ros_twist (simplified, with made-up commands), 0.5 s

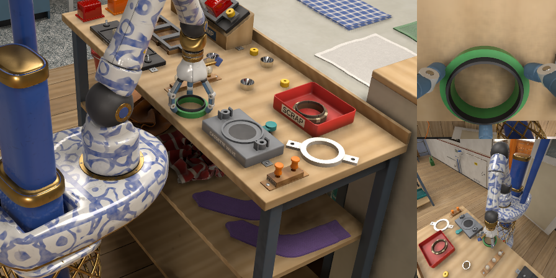R 420 117 23, -1 -1 -100, -62 -79 1, 94, tips 0 -58 147, 48 26 147, -46 25 147. Base. Camera -722 -1158 1099, 57 59 -57, 74 -67 5

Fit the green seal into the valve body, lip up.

twist: {linear: {x: 0.000, y: -0.005, z: 0.061}, angular: {x: 0.00, y: 0.00, z: 0.00}}
gripper: {position: 0.079}
thumb: {thumb_x: 0.000, thumb_y: 0.003, thumb_z: 0.000}
index: {index_x: 0.002, index_y: 0.002, index_z: 0.002}
middle: {middle_x: -0.001, middle_y: 0.003, middle_z: 0.002}
cmd_vel: {linear: {x: 0.000, y: 0.000}, angular: {z: 0.000}}
